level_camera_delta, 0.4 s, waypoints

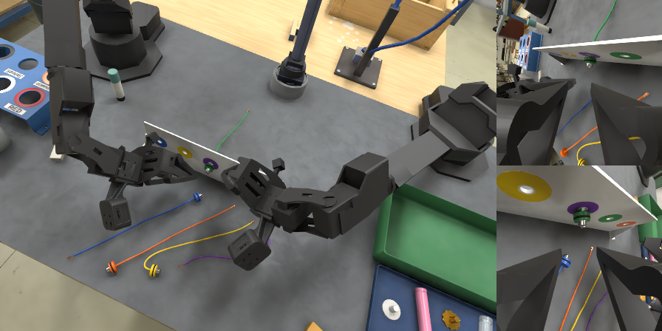R -50 498 281, 76 63 15, 64 -71 -28, 34. L 29 451 256, -61 58 54, 63 77 -11, 22. Camera 565, 12 84 54, 99 -14 0

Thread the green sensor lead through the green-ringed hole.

R535512528500498500500 L500500500500500500500
